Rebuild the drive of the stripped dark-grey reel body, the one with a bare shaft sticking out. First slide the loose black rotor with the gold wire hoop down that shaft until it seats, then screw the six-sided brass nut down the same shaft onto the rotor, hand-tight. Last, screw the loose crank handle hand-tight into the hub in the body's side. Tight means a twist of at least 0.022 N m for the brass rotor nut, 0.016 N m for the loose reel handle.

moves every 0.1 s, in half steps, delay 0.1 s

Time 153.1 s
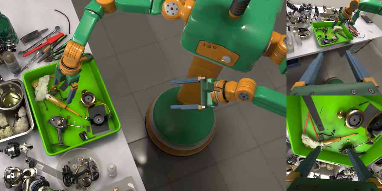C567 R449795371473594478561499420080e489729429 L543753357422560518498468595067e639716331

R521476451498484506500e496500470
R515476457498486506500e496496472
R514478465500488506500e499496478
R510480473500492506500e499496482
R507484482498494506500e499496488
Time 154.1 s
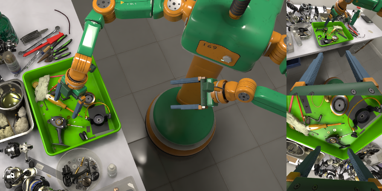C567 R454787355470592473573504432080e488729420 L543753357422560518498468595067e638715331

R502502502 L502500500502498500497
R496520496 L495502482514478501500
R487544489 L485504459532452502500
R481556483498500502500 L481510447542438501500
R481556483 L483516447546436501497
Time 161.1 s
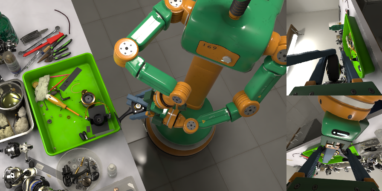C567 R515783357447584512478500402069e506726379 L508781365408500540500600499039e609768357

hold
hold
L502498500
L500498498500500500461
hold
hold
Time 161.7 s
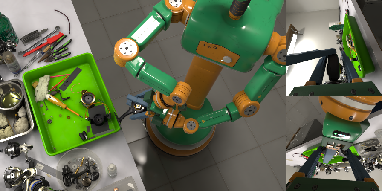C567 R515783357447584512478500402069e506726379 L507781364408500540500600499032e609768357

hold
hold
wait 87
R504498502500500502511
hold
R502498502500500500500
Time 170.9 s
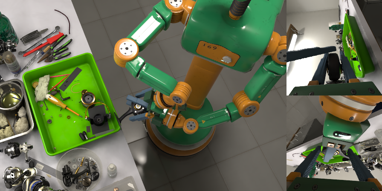C567 R515783357447584512478500402080e506726378 L507781364408501540500600499032e609768357

hold
hold
R504486502
R504462500
R502442502500502500500
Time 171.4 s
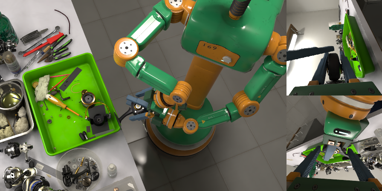C567 R515781357447584512478500402080e506725379 L507781364408501540500600499032e609767357

R496432504500504498500
R484440503497510492500e485442523
R468458504495520484466e474454538
R454480503493530480500e467468548 L504504502484506499500
R446496503490534477460e467480550 L510510497464514500500
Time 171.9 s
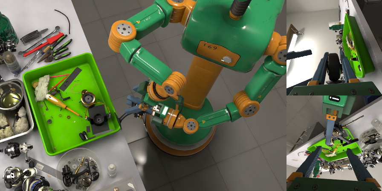C567 R510767357456589515468500405063e502712383 L507781364408501540500600498032e609767357

R442506502486536475460e469486552 L516516495450520501500
R442512500484538475473e471496550 L518518495446522499500
R444522498482538477500e475510544 L518518493446524499500
R444534498481538479500 L518518493446524499500
R444546496479536481500 L516520493446522499500
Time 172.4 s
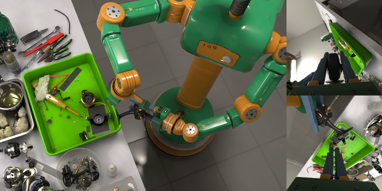C567 R495771356484598513438500422004e494710397 L511786363417522552495589455032e607762350

R448556495481534483500 L516518493446522499500
R458566497483528487500 L517518491446522501500
R468574500485520491500 L517518489444524502500
R480576501490512497500 L517518489446524499500e493480486
R492578501496506500500 L517518489446522499500
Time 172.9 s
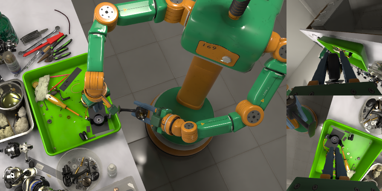C567 R483787355500600501420501440004e490718404 L514792360428548550481556419032e606755344

R500560502 L517518487446522499500
R502528502 L517516485446524499500
L515516485446524501500
L515514487446522501500
L511510491460516501500
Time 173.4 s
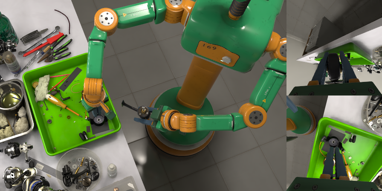C567 R482797355500600500419500441004e490723403 L518797356437570534463512408032e606750340

L508504495482508499500
R504500502
hold
hold
hold
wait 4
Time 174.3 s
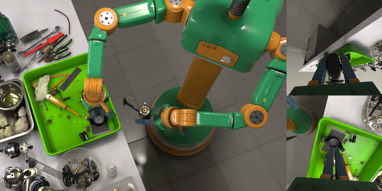C567 R482797355500600500419500441004e490723403 L518798355439574528458500409032e606748339

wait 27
R504522502
R506546502
R506550504
R504540502
R504534502
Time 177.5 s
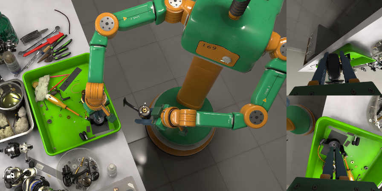C567 R483806355500600501419500442004e491726402 L518798355439574528458500409032e606748339

R504532502
R504526502
R504518502498500500520
R502510502
hold
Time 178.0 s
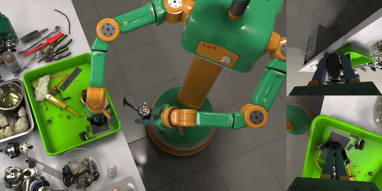C567 R483813355500600500419500442011e492730400 L518798355439574528458500409032e606748339

R502500502
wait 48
R502498502
R502492502
R502484502
R504476502
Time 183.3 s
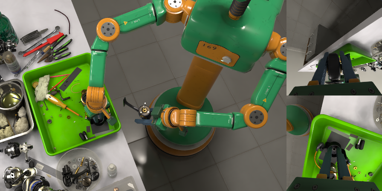C567 R483812355500600500419500442013e492730400 L518798355439574528458500409032e606748339

R504470502
R504462502
R504458502
R502472502
R502490502
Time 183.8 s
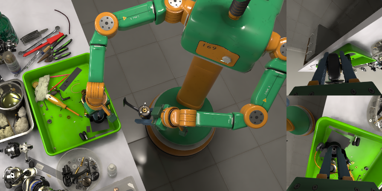C567 R483804355500600499419500442013e490726403 L518798355439574528458500409032e606748339

hold
hold
hold
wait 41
R504486502500542500500
R504474502500578500500
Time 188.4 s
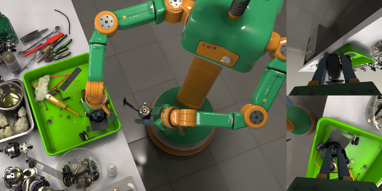C567 R483802355500600500413500451013e490726403 L518798355439574528458500409032e606748339

R502470502500562502500
R502472502500516502500
R504482502500458500500
R504492502500416500500
R502500502502416500500
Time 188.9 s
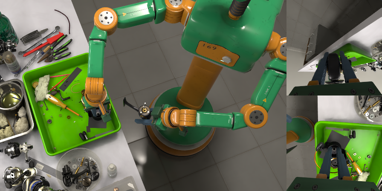C567 R483797355500600500410500456013e490724404 L518798355439574528458500409032e606748339

R502500502502440500500
R504498502500470500500
R504498502500490500500
hold
hold
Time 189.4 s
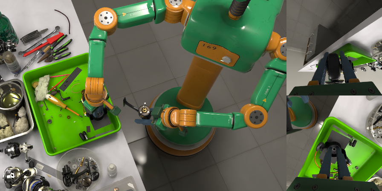C567 R483797355500600500433500426013e490724404 L518798355439574528458500409032e606748339

hold
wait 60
R504500498504502502500
R506502494508504503500
R506504494508504505500
R506504494508504505500
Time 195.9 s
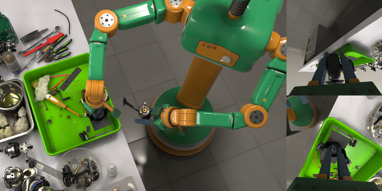C567 R483797354499600503432502427013e491724401 L518798355439574528458500409032e606748339

R504504494508504505500
R504504494508504503500
R506504496508504503500
R506502496508504505500
R506502494508504505500
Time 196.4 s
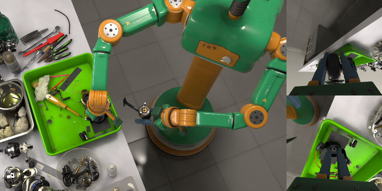C567 R484799352496599511429505430013e494725394 L518798355439574528458500409032e606748339

R506502494506504504500
R506504494504502504500
R506504494504502504500
R506502494504502504500
R507500492
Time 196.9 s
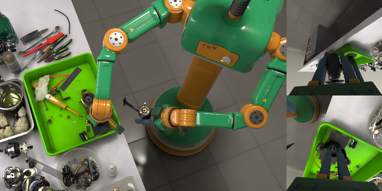C567 R484800350493598518427507432013e498727387 L518798355439574528458500409032e606748339

R507498492
R508494493
R506490494498500500500
R508488493494500498500
R508490493492500497500
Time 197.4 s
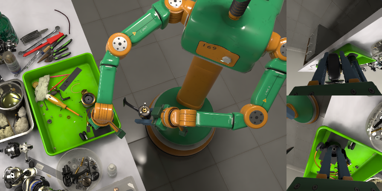C567 R485800347492598519426507433013e500727384 L518798355439574528458500409032e606748339

R508490493486500495500
R507490492482500493500
R507492490484500493500
R507496490488500495500
R509500489492500497500
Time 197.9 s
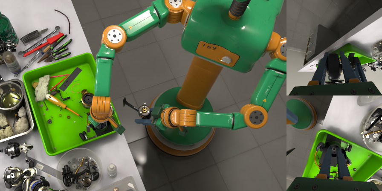C567 R486797344497600507427502432013e496725390 L518798355439574528458500409032e606748339

R509500489
R509500489498500498500
R507498492496500498500
R507498492
R507498492496500500500
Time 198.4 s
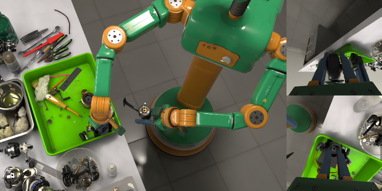C567 R488798341500600502427501432013e497726389 L518798355439574528458500409032e606748339

R507500492
R506500494498500500500
hold
hold
hold
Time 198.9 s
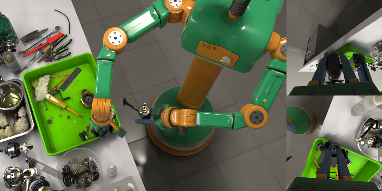C567 R489798339500600500427500432013e497726388 L518798355439574528458500409032e606748339

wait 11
R504498500
R506498496
R508498493
R509498491
R509498491
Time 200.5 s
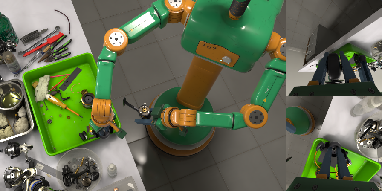C567 R489798338500600500426500432013e498726387 L518798355439574528458500409032e606748339

R507498492
R507498492
R507498492
R507498492
R507498492
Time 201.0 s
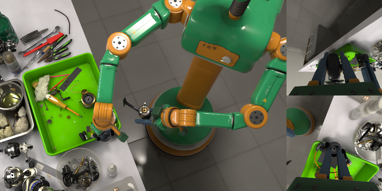C567 R490798335500600500427500432014e500727384 L518798355439574528458500409032e606748339

R509498491
R507498492
R506500496
hold
R504498502
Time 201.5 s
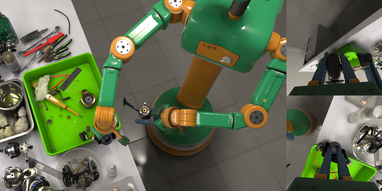C567 R491798332500600500427500432014e503727381 L518798355439574528458500409032e606748339

hold
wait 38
R502498504500504500500
R502498502500518500500
R504498502500532500500
R506498502498538500500
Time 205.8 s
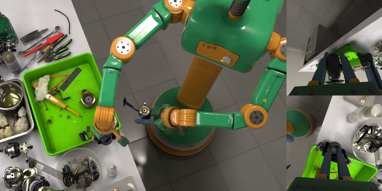C567 R491798332500600500421500439014e504727381 L518798355439574528458500409032e606748339

R504498502498538500500
R504498502500538500500
R504498502500538500500
R504498502498538502500
R504498504498538502500
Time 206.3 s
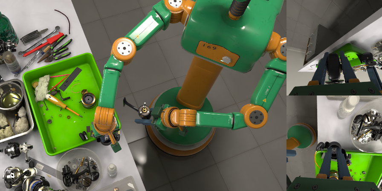C567 R491798332501600500406501467014e504727380 L518798355439574528458500409032e606748339

R504498504500536500500
R504498502500536500500
R504500502500538500500
R504498502498534502500
R504498502498520500500
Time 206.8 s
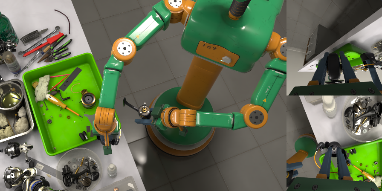C567 R492798331500600500400500504014e504727380 L518798355439574528458500409032e606748339

R502498504500506500500
hold
R504498504
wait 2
R504498504
hold
R504498506
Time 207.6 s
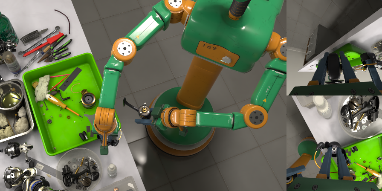C567 R492798331500600500400500509014e504727380 L518798355439574528458500409032e606748339

hold
R504498504
hold
hold
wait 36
R506458506500496500500e494472506
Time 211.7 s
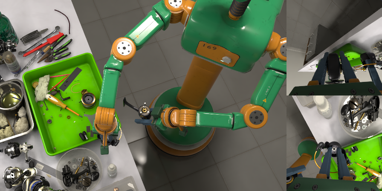C567 R492798332500600500400500509014e504727381 L518798355439574528458500409032e606748339

R509420511500490500500
R515404521500480500500
R524406529500470500500
R530408534502460500500
R535414540502450500500
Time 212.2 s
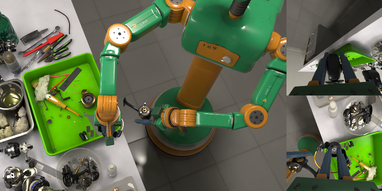C567 R494780335500600499400500495013e499717386 L518798355439574529458500409032e606748339

R539422548502442500500
R544430553504436498500
R548444559504428498500
R552458561504420500500
R554474565504416500500
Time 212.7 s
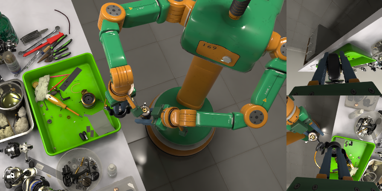C567 R504761347499600498417499444014e494708397 L518798355439574529458500409032e606748339

R550488563504420500500
R533496542504448498500
R515498517
hold
hold
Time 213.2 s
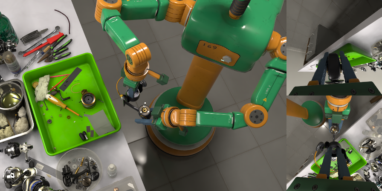C567 R513757359500600499457499410014e492708404 L519798355439574528458500409032e606748339

hold
hold
hold
hold
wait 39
R522500493500500498500e507490488
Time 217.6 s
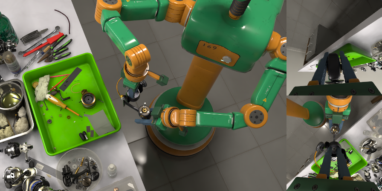C567 R513757358500600500457500410014e492708403 L518798355439574528458500409032e606748339

R541500483500500496500
R545500481500500496500
R539502483498500496500
R531508488498500496500
R522512493
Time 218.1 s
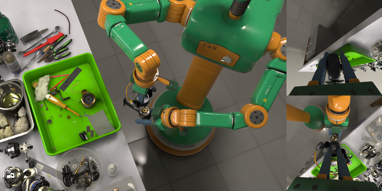C567 R521758354503600499457501410014e495706398 L519798355439574528458500409032e606748339

R512516497500500498500
R508518499
R504518502
R504518502
R504520502
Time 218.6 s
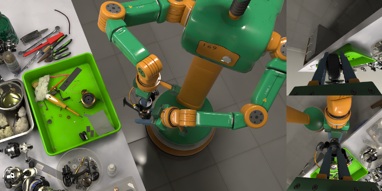C567 R523762353504600499456501410014e495708397 L518798355439574528458500409032e606748339

R502518502
R502510502
hold
R504500502
hold
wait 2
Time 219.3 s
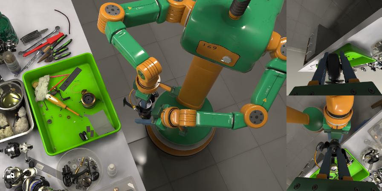C567 R524766353504600499456501410014e494710397 L518798355439574528458500409032e606748339

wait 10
R502502500
R502506500
R502508502
R502508502500498500500
R502508502
R502508500
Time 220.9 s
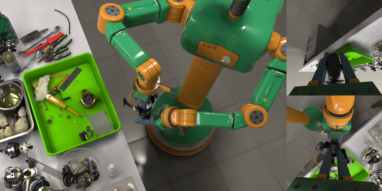C567 R523767353504600499457501410014e494710397 L518798355439574528458500409032e606748339

R504510500
R504510502
R502510502
R502510502
R504510502
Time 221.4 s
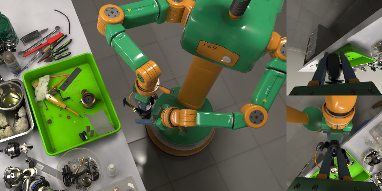C567 R523770353505600499457501410014e494712397 L518798355439574528458500409032e606748339

R504510502
R504510502
R502510502
R502510502
R502510502
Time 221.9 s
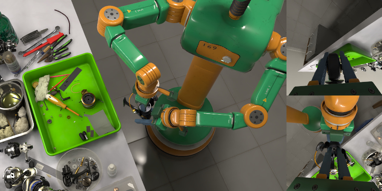C567 R524773353505600500457501410014e494713396 L518798355439574528458500409032e606748339

R504510502
R504498502 L502498502
hold
hold
hold
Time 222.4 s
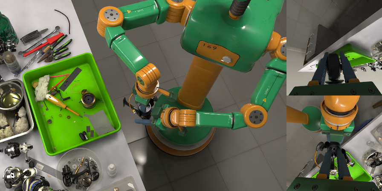C567 R524774353504600499457501410014e494713396 L518798355439574528458500409032e606748340

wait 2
L504498502
hold
R502500500
R502502500
R502506502
R504506502
hold
